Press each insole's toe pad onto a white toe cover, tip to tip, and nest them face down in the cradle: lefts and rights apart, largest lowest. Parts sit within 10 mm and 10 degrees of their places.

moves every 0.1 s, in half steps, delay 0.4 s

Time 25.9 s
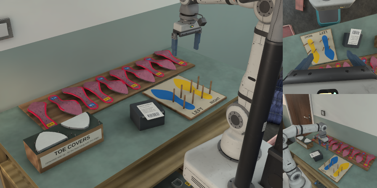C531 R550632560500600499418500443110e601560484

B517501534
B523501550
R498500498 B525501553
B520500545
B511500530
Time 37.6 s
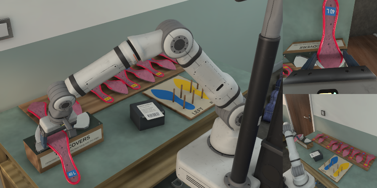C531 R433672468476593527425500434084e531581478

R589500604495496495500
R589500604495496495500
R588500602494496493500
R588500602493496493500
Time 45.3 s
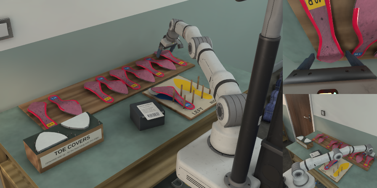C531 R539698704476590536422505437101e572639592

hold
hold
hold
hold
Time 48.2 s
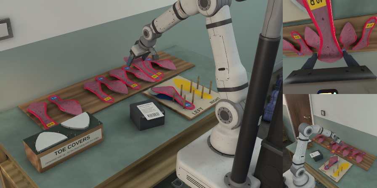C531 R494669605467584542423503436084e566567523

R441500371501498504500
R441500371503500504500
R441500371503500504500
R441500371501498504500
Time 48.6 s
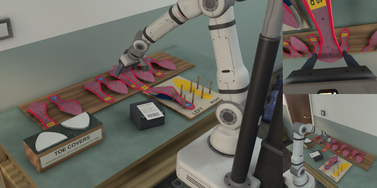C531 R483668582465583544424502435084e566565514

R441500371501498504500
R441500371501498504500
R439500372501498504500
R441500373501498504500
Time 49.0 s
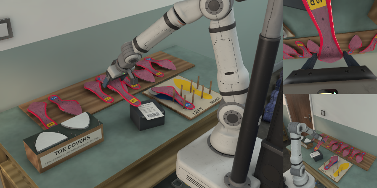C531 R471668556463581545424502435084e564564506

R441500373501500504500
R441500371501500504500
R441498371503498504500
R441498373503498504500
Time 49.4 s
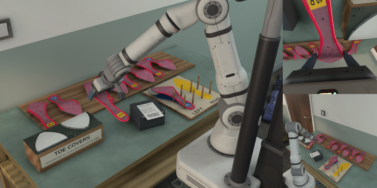C531 R458668527460579546425501434084e556566497

R441500373501498504500
R441506373501498504500
R442514377503498504500
R449530390503498504500
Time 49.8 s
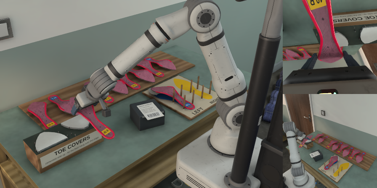C531 R446668500458577548425500434084e547570487

R459544408
R471542437
R482532461500498502500
R491516484
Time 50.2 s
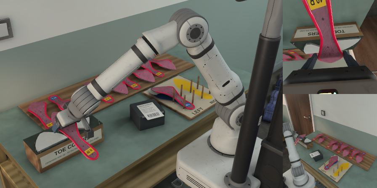C531 R436670478456576549425500433084e538576478

hold
R500498500
hold
hold
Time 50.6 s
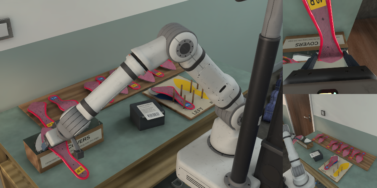C531 R431678466455575549426500433084e530584470

hold
R500510502
R501520504
R501528504
R500526502
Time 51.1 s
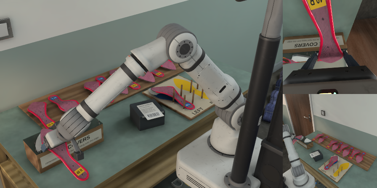C531 R430678466455575549426499433084e530585470

R500518500
hold
hold
hold
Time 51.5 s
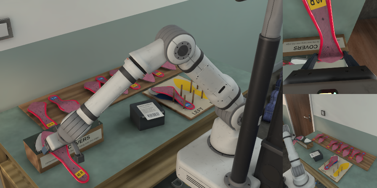C531 R430682467455575549426499433084e528586469

R500474500
R500454500
R502458500
R502484500
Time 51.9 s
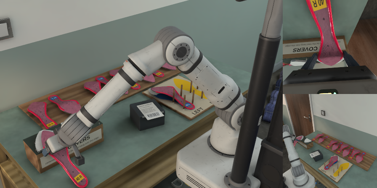C531 R430683467455575549426499433084e527587469

hold
hold
R508482511
R519468521500502500500
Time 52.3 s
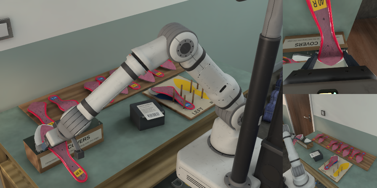C531 R431677467455575548426499433084e530584470

R537456543498502498500
R555460560497502496500
R574474583495502495500
R587490597495504495500
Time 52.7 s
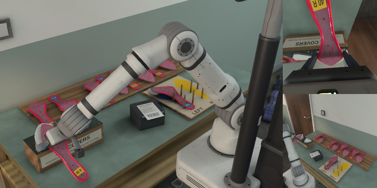C531 R432674468455575549426499433084e532582471

R593500606494504493500
R595502607494504493500
R595502605494504493500
R595500605496504493500
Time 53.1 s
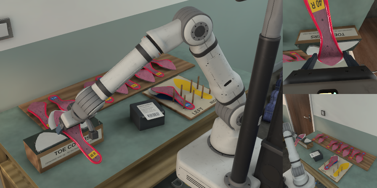C531 R443669481457577547425499434084e541575478

R593500606496504493500
R595500605494504493500
R595500605494504493500
R595500605496504493500
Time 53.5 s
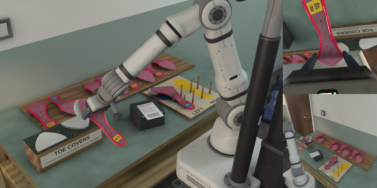C531 R465669505462581545424500436084e560565491

R593500606496504493500
R593500606494504493500
R595500607494504493500
R595500607496504493500
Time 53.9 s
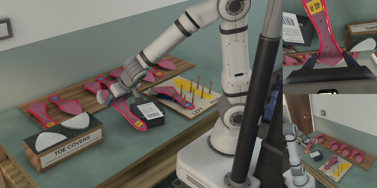C531 R484669527467585542422501437084e576561497

R593500607496504493500
R593500607496504493500
R593498607496504493500
R595500607494504493500
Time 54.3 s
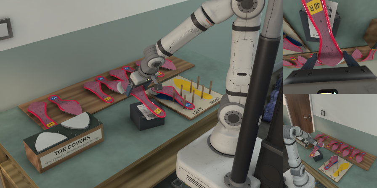C531 R501669545471587539421502439084e585560497

R593500607494504493500
R594500609496504493500
R596500609496502491500
R596498609494502491500
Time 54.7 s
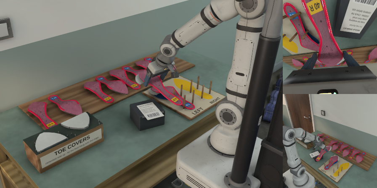C531 R523670569476590536420503440084e590560496

R593500607494504493500
R591502606494504493500
R582510593496502493500
R567518578497502495500
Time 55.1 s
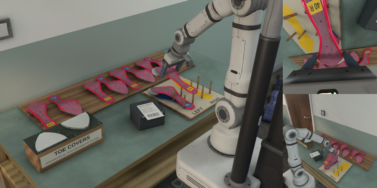C531 R539670588480592533419504441084e587560501

R546524554497502496500
R528524535
R511516516
R504506507502500498500
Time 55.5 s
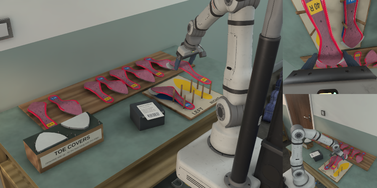C531 R558672609485594530418505443084e585562517

hold
R500498500
R500500500500502500500
R500508500498508498500
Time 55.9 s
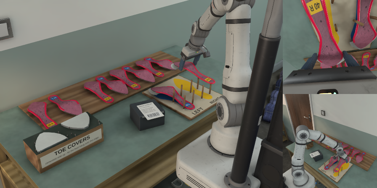C531 R562675614486595529418505443084e585564523

R498522500495512497500
R498540500495510497500
R500556500
R502564500
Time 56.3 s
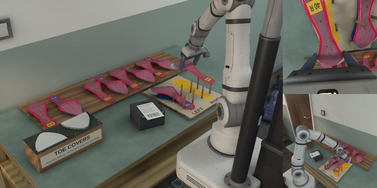C531 R562675614487595530417506444084e585564523

R500564500
R500556498
R500546500
R500530500
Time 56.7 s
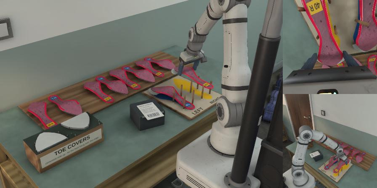C531 R562686614490596528414506449084e583566530

R500516500500500500513
hold
hold
hold
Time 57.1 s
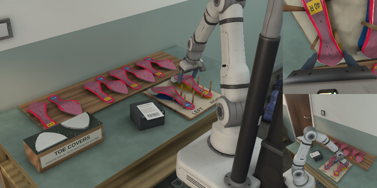C531 R562695614490596528414506449084e582569536

hold
hold
R500486500
R498472500
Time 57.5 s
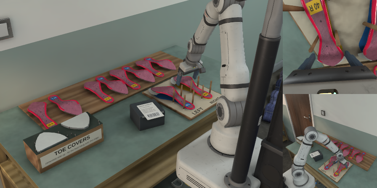C531 R562696614490596528414506449097e582570538

R486466503500500498500
R469474506498500498503
R442486514495500497500
R420494518493500495500
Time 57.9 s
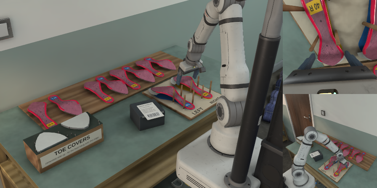C531 R562694614490596528414506449097e582569537

R397500525491498494500
R381500528489498494500
R373502530489498494500
R371500530489498494500
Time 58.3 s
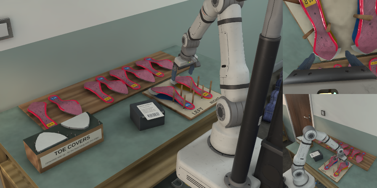C531 R554690616492596526415506448100e580569535

R371500530489498494500
R373500530491498494500
R373500530491500494500
R373500530489500494500
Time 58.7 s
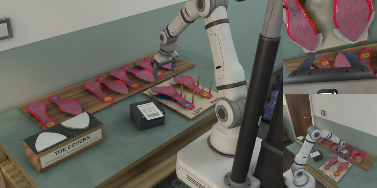C531 R527690622497598517416507447100e564577545

R374500532489498494500
R380500531491498494500
R395500526493498495500
R415500522493498497500
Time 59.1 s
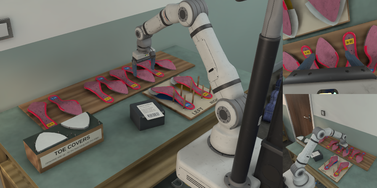C531 R504690627502599511416507446100e553587552

R440498516496500499500
R463498510498500498500
R482498504
R494498501
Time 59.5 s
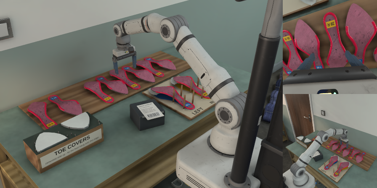C531 R479690633506600503417507444100e535611563

hold
hold
hold
R500522500500500502500
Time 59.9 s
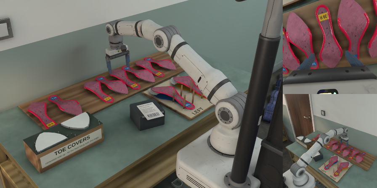C531 R474690634507600501417507444100e531618564

R500542500
R500540500500500502500
R500520500
hold
hold
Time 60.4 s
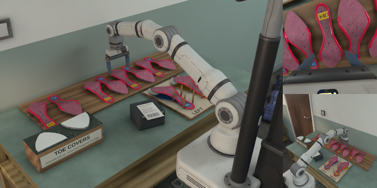C531 R474694634506600502417506444100e531619565

hold
R500500500500500500482
hold
hold
hold
